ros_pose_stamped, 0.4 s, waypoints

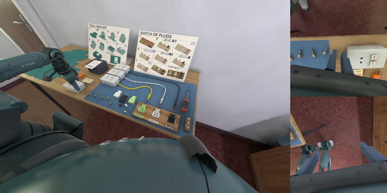R 329 -350 201, 0 0 -100, 0 -100 0, 110. L 339 590 65, 0 1 -100, 25 97 1, 13. Base. Head 23 49. Camera 101 30 481, 61 26 -75, 39 -92 0
right_pose: {position: {x: 0.3286, y: -0.3502, z: 0.2010}, orientation: {x: -1.000, y: 0.000, z: 0.000, w: 0.000}}
right_gripper: {position: 0.1100}
left_pose: {position: {x: 0.3391, y: 0.5900, z: 0.0655}, orientation: {x: -0.127, y: -0.992, z: -0.004, w: 0.000}}
left_gripper: {position: 0.0130}
base: {forward: 0.0000, left: 0.0000, turn_left: 0.000}
head: {pan: 0.399, tilt: 0.849}

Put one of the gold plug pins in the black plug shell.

right_pose: {position: {x: 0.3287, y: -0.3502, z: 0.2009}, orientation: {x: -1.000, y: 0.000, z: 0.000, w: 0.000}}
left_pose: {position: {x: 0.3594, y: 0.5823, z: 0.0138}, orientation: {x: -0.128, y: -0.992, z: -0.005, w: -0.001}}
head: {pan: 0.397, tilt: 0.849}
